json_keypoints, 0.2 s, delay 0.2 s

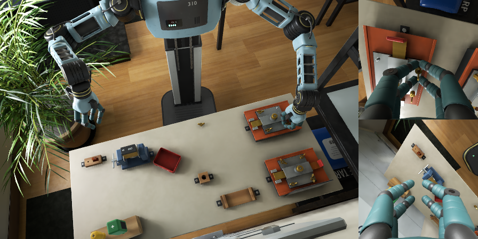R 492 -394 330, 31 -12 -94, -75 58 -32, 14, tips 19 -15 131, 19 15 131, -19 15 131, -19 -15 131. L 490 429 74, -1 0 -100, 95 32 -1, 0, tips 19 8 131, 19 -6 131, -19 -7 131, -19 7 131. Base. Camera 925 -53 1138, -44 -2 -90, 11 99 -7
{"right": {"points": [454.9, -379.2, 443.1, 504.4, -403.6, 335.2, 478.9, -384.2, 324.4], "thumb": [19.0, -14.9, 131.1], "index": [18.6, 15.1, 131.3], "middle": [-18.6, 15.0, 131.0], "ring": [-18.6, -15.0, 131.0]}, "left": {"points": [490.8, 428.7, 193.5, 499.6, 431.7, 73.4, 480.6, 425.4, 73.6], "thumb": [19.0, 8.3, 130.8], "index": [18.6, -5.7, 130.9], "middle": [-18.6, -7.4, 131.1], "ring": [-18.6, 7.1, 131.2]}, "base": [0.0, 0.0, 0.000]}

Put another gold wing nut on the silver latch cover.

{"right": {"points": [454.7, -379.0, 443.1, 504.4, -403.6, 335.3, 478.7, -384.0, 324.4], "thumb": [19.0, -14.7, 131.1], "index": [18.6, 15.9, 130.9], "middle": [-18.6, 14.9, 131.0], "ring": [-18.6, -15.3, 130.7]}, "left": {"points": [490.7, 428.6, 183.9, 499.5, 431.7, 63.9, 480.5, 425.4, 64.0], "thumb": [18.7, 2.2, 128.5], "index": [18.6, 4.2, 126.1], "middle": [-18.6, 5.6, 125.1], "ring": [-18.6, -5.9, 125.2]}, "base": [0.2, -0.1, 0.000]}
